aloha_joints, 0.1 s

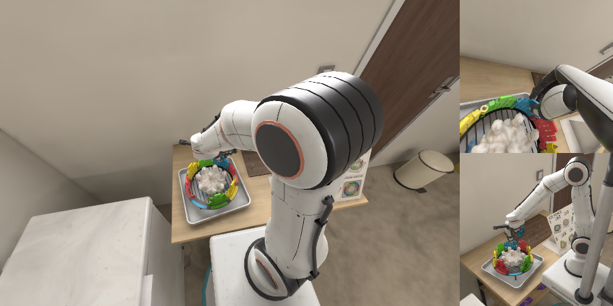R joints -24 7 134 -80 43 104, 538 86 967, 6 -3 -100, 82 -57 7, 6, tips 21 53 177, 33 81 178, 9 80 178, -14 60 80, -31 59 72. Torso joints 573. Base. Camera 16 143 1634, 62 -12 -77, -18 -98 0
[-0.419, 0.118, 2.331, -1.393, 0.744, 1.823, 0.05, 0.021, 0.053, 0.177, 0.033, 0.081, 0.178, 0.009, 0.080, 0.178, -0.014, 0.060, 0.080, -0.031, 0.059, 0.072, 0.573, 0.000, 0.000, 0.000]

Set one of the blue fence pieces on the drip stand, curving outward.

[-0.421, 0.102, 2.330, -1.374, 0.752, 1.795, 0.09, 0.021, 0.048, 0.177, 0.033, 0.086, 0.178, 0.009, 0.085, 0.178, -0.015, 0.060, 0.082, -0.030, 0.059, 0.073, 0.573, 0.000, 0.000, 0.000]
